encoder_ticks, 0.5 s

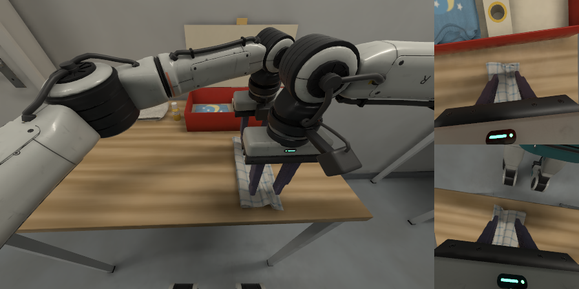R joints 110 36 -91 123 -70 91 -95, 332 -113 862, 0 -1 -100, -3 100 -1, 48. L joints 100 -10 -86 59 88 -91 71, 517 -115 860, 18 -5 -98, 4 -100 6, 48. Torso joints 196. Base. Head 0 43. Camera 153 0 1170, 73 0 -68, 0 -100 0
3304,2458,1015,3446,1248,3086,967,48,3187,1938,1071,2721,3054,1016,2859,48,196,0,0,2048,2047,2536

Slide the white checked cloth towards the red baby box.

3298,2389,1023,3419,1247,3069,1009,45,3182,1982,1074,2743,3063,981,2835,43,196,0,0,2048,2048,2536
